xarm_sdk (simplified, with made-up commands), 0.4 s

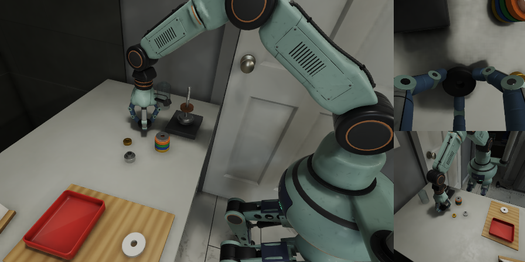R 565 -105 31, 0 0 -100, 60 80 0, 44, tips 0 -29 146, 25 14 146, -28 16 146. Base. Camera 282 487 521, 11 -78 -62, -96 -23 13
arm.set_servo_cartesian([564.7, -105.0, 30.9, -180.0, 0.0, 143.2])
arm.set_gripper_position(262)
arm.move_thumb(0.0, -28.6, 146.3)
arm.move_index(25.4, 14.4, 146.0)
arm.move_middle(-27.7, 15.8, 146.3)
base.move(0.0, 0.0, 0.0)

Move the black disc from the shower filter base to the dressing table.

arm.set_servo_cartesian([564.8, -104.9, 13.5, -180.1, 0.2, 143.2])
arm.set_gripper_position(174)
arm.move_thumb(0.0, -18.2, 143.0)
arm.move_index(12.5, 7.5, 141.1)
arm.move_middle(-14.3, 8.0, 141.7)
base.move(-0.2, 0.0, 0.0)
